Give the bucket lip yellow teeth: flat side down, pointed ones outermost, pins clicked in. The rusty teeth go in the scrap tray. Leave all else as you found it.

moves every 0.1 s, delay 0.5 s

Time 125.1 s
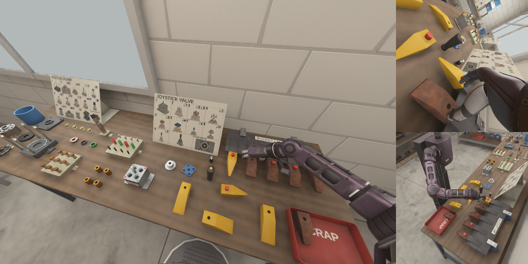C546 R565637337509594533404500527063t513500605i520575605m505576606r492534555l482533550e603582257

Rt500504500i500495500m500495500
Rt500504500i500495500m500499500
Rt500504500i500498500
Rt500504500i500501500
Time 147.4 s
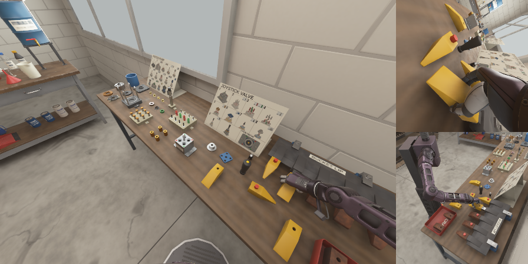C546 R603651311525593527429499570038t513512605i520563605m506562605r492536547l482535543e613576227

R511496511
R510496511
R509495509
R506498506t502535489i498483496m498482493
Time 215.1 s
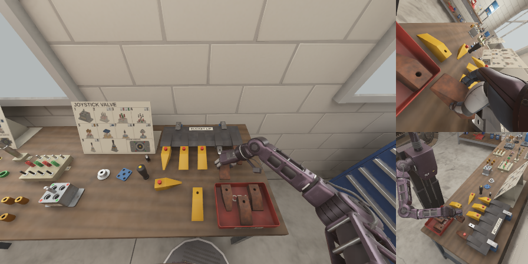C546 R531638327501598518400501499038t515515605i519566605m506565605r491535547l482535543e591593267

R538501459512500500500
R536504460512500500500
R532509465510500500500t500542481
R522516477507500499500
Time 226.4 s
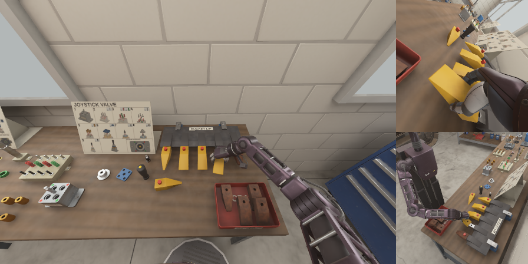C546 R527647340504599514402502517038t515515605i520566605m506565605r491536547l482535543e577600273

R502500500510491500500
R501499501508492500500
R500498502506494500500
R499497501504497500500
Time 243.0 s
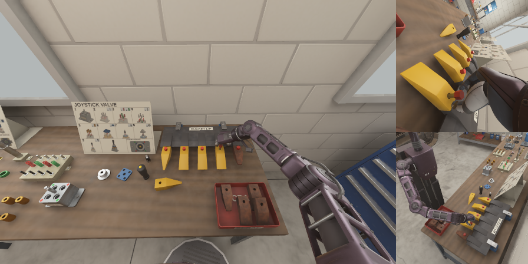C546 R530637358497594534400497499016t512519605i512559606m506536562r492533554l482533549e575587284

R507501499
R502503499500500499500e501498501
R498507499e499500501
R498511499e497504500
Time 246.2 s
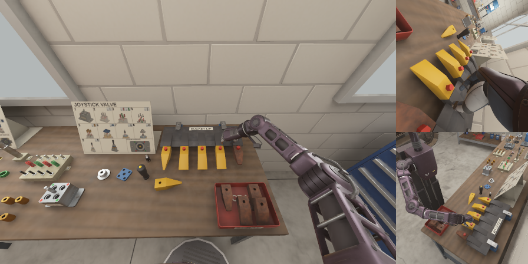C546 R537631358500594534400500499016t512519605i513559606m506537563r492534556l482533550e579583283

R514519499t500506500i500494500
R504518500
R500514500t500506500i500494500
R499507499t500506500i500494500
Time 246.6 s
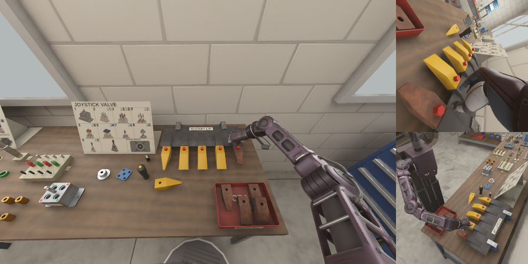C546 R548634358499594534400500499016t512519605i513559606m506537563r492534556l482533550e581584282

Rt500505500i500494500
R499500499t500502499i500497499
Rt503519492i504479491m500500498r500500499l500500499
Rt505536480i508464478m500500497r500500497l501500498
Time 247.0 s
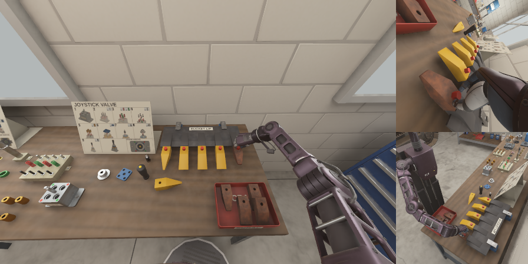C546 R554641358499594534400500499009t512524605i513554606m506537563r492534556l482533550e579586282

Rt508544469i511458466
Rt507543470m500500497r500500498l501500498
Rt506538477i509462474r499500498l501500498
Rt504529485i507466481m500500497r499500498
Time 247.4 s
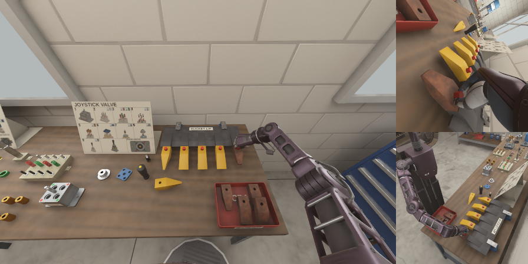C546 R555642358499594534400500499004t512527605i513551606m506537562r492534555l482533550e579587282

Rt504525488i506468484r500500498l500500498
Rt503520492i505474489m500500497r500500498l500500498
Ri504475489r500500498
Rt503522491m500500498r500500498l500500498
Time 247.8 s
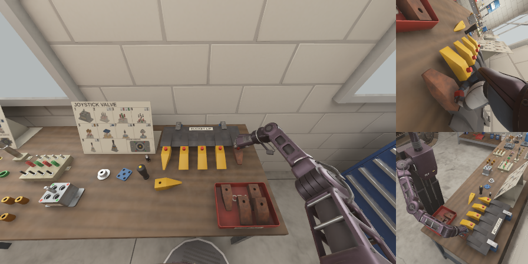C546 R555643358499594534400500499002t512531603i513553605m506537559r492534553l483533548e578587282

R499498499m500500498r500501498
R499493499t503527487i504472486m500501498l500501499
R499488499t504532484i505468482e506492500
R499483499t505535480i507464478r500501499
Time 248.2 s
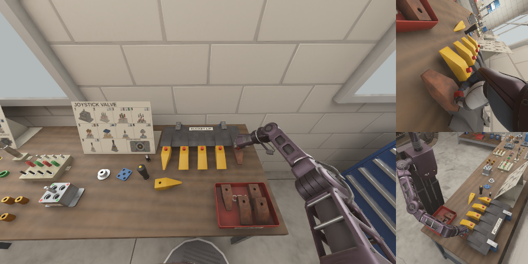C546 R554642358499594534400500499003t512528604i513551605m506537556r492534550l482533545e579587282

R499482498t506539476i508462473l500501499
R499487498t506542472i510459469
R499488498t506543470i511458467r499501499
R498494498i511457466
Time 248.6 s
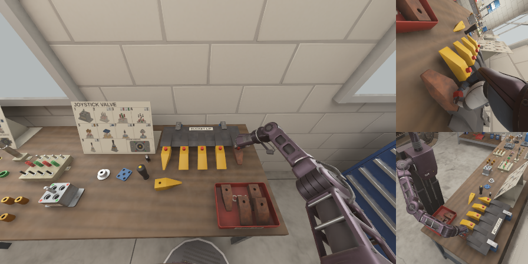C546 R554642358500594534400500499004t513528604i514551606m506538553r492534548l482533544e579587281

Rt505538473i512454465
Rt503534476i512451462
R498494499t501525484i511453471l500501500
R498481498t499518491i508458479m500500499
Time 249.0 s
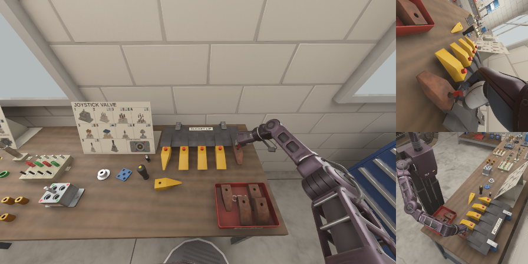C546 R555637358500594534400500499002t515530604i513552605m506538553r492535547l482535543e581584281

R498471493t497510496i506465486
R498472483t497506498i505471490
R497481470i503478492
R496492456t502516495i502485495e534500465
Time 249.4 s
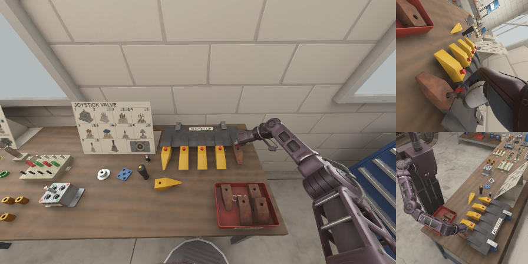C546 R554636358500594534400500499000t515538601i512559606m506538553r491536547l482535543e582584281

R494499446t504516495i502489496m500500501e534501459
R493502444t504514496i502489496e530500458
R493502444t504513496i502489496
R493503444t503512496i501490496
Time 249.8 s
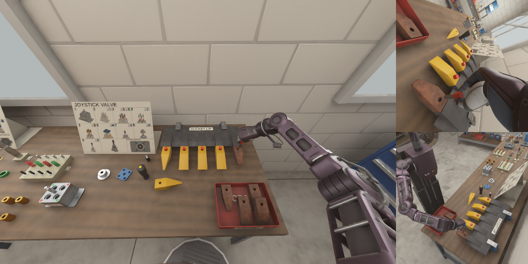C546 R554625353500594534400500499005t510526605i514549605m506538552r491536547l481536543e588580278

R494503445t502512497
R494503445t502511497i501490497
R494507447
R494516452
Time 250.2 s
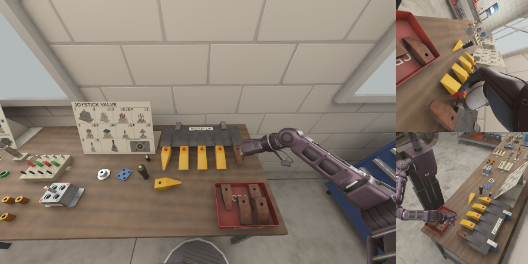C546 R552624331500594535400500499005t511526605i513550605m506538553r491536547l481536543e602580262

R495523463t502510497
R497526479
R498522492t502509498i501491497
R499512499t501506499i501494498m500500501r500500501l501499501
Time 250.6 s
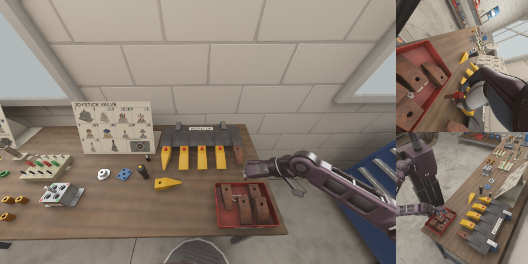C546 R550626308500594535400500499005t511527605i513551605m506538553r491536547l481536543e610578244

Rt501505499m500499502r500499502l501499502
Rt501506498i501495498m500499503r500499503l501499502
Rl500499502
Rm499500502
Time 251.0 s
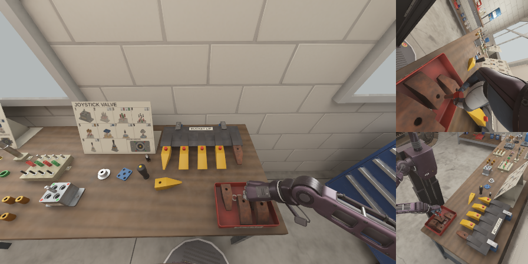C546 R548636294500594534400500499005t512527605i513551606m506538553r491536547l481536543e612579233

hold
R499500501
hold
hold
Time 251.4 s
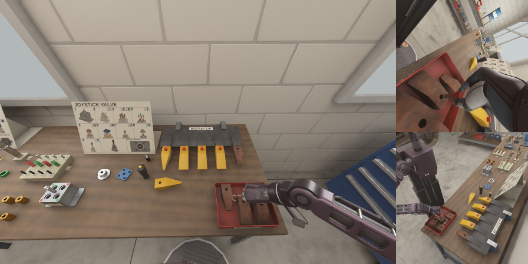C546 R548637294500594534400500499005t513526605i513551605m506537555r491535549l482534544e612579233

hold
R499504500
R500508499
R500508499
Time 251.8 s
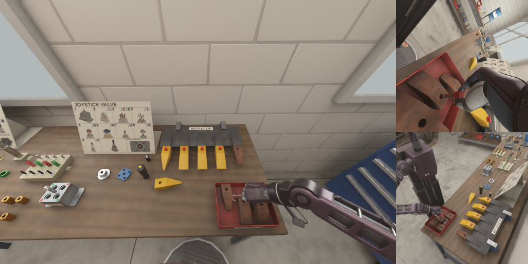C546 R548637294500594534400500499005t513526604i513552605m505537556r491535550l481534545e612579233

R500505499
R498503500
R497502501
R498501500
R499501498
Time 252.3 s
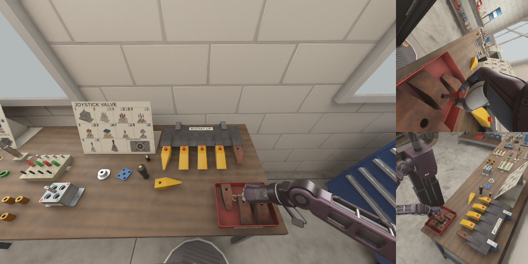C546 R549639294500594534400500499005t513526604i513552605m505537556r491535550l481534545e612580233

R499504498
R499506500
R499504501
hold
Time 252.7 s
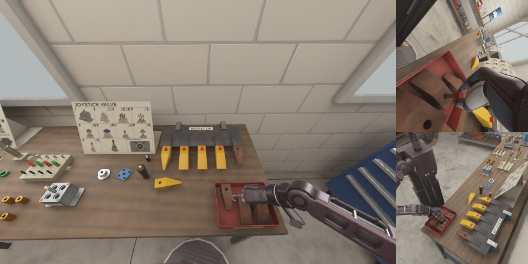C546 R548641294500594534400500499005t513526604i513552605m505537556r491535550l481534545e612581233

hold
R499505500
R499511500
R499513500
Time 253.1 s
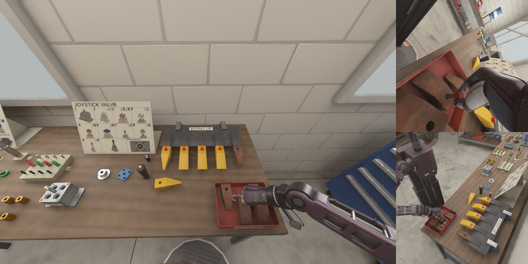C546 R548643294500594534400500499005t513526604i513552605m505537556r491535550l481534545e611582233

R499512500t501504499i501495499r500500501
R499507500t500501500i500498500r500500501
Rt500499500i500501500r500500499
Rt500497500i500503500r500500499
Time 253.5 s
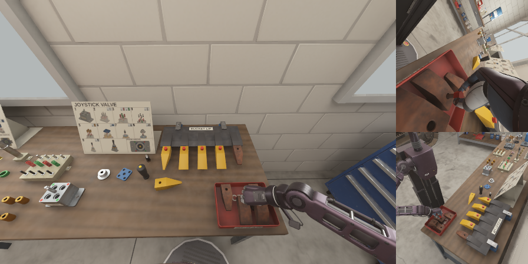C546 R548644294500594534400500499005t513526604i513552605m505537556r491535550l481534545e611582233

Rt500495500i500505500
Rt500494500i499506500m500500502r500500502l500500501
Rt500496500m500499503r500499504l501499503
Rm500499503l501499503
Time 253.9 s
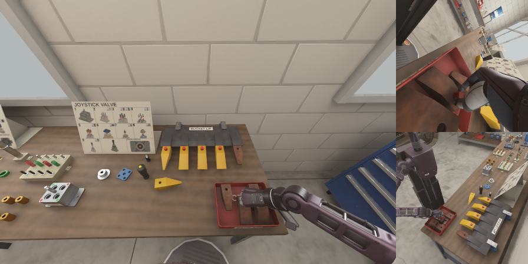C546 R548649294500594534400500499006t513526605i513552606m505537556r491535550l482534545e610585233

Rm500499503
Rm500500502r500500502l500500501
R499499500l500500501
R499492500m500501501l500500501e503493500
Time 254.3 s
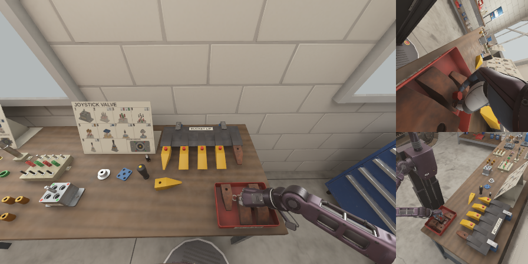C546 R548649294500594534400500499013t513521605i513557606m505537557r491535550l481534546e610585233

R499485500m500501501r500500501
R499480500m500501501
R498478499
R499480500
R499484500
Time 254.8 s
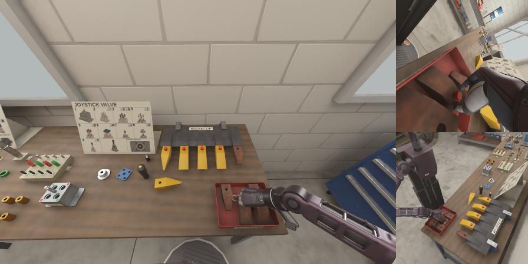C546 R548649294500594534400500499016t512519605i513560606m505536561r491534555l482533549e610584233

R499491500
hold
hold
hold
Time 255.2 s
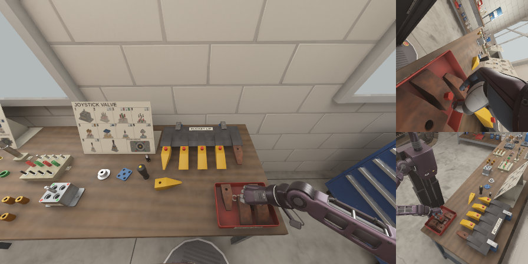C546 R548641294500594534400500499016t512519605i513560606m505537562r491534555l482533550e612580233

hold
hold
hold
R498500499
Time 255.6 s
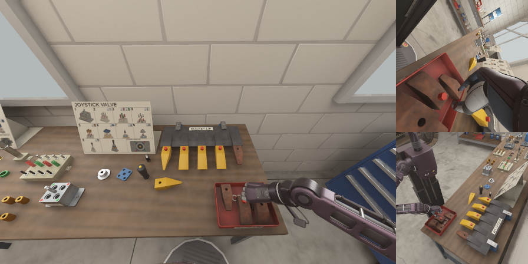C546 R549636294500594534400500499016t512519605i513560606m505537562r491534555l482533550e613579233

hold
R499500500
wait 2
Rt500497501i500504501m500500504
Rt500488501i500514501m499501517
Rt500478500i503522500m498524537
Rt500475498i506522498m499546537
Rt500482497i505515497m501545522
Ri504507498m502531505
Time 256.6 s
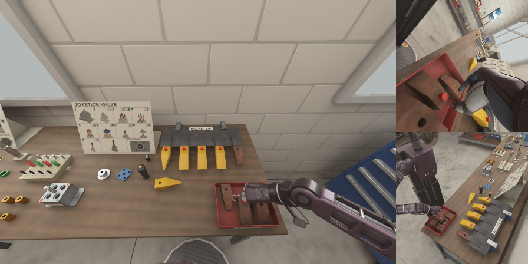C546 R548636294500594534400500499016t512519605i513560606m505537562r491534555l482533550e613579233

Rm501514500
hold
hold
hold
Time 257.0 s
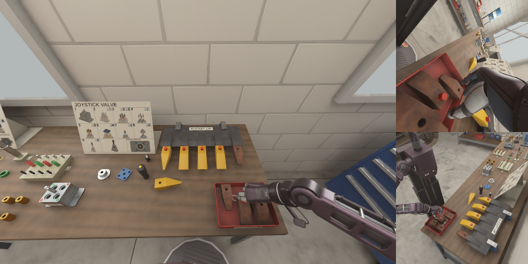C546 R548636294500594534400500499059t512499605i515582606m504558600r491534555l482533550e613579233

R500499512t500511502i501486501m500488500
R501499525
R502500537t500509501i500494500m500489499
R503500546t500505500i500497500
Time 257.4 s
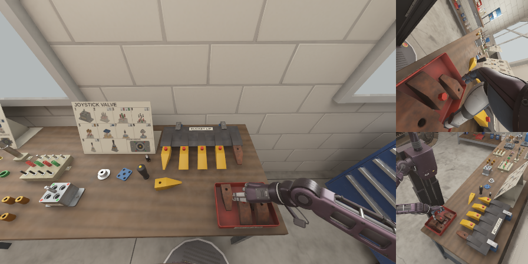C546 R548636294500594534400500499081t512490603i519589604m505589606r491534555l482533550e613579233

R504499550t500504500m500497500
R504499550t500509500i500493500m500495500r500500499
R504499549t500501500i500499500m500499500r501500500e483504536
R504499550t500499500i500501500r500500501e480502537
